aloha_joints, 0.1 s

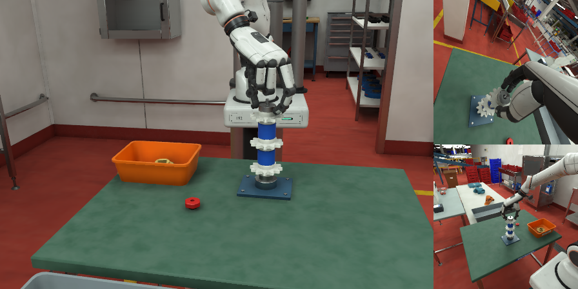R joints 10 4 114 26 62 -105, 556 42 238, 0 0 -100, 58 81 -1, 54, tips 22 29 177, 34 104 178, 9 104 178, -14 57 91, -30 54 81. Torso joints 577. Base. Camera 1603 39 517, -93 -11 -35, -11 99 -2
[0.177, 0.065, 1.995, 0.452, 1.081, -1.834, 0.39, 0.022, 0.029, 0.177, 0.034, 0.104, 0.178, 0.009, 0.104, 0.178, -0.014, 0.057, 0.091, -0.030, 0.054, 0.081, 0.577, 0.000, 0.000, 0.000]

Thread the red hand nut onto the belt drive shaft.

[0.177, 0.064, 1.995, 0.452, 1.081, -1.834, 0.39, 0.022, 0.029, 0.177, 0.034, 0.103, 0.178, 0.009, 0.104, 0.178, -0.014, 0.057, 0.094, -0.030, 0.055, 0.084, 0.577, 0.000, 0.000, 0.000]
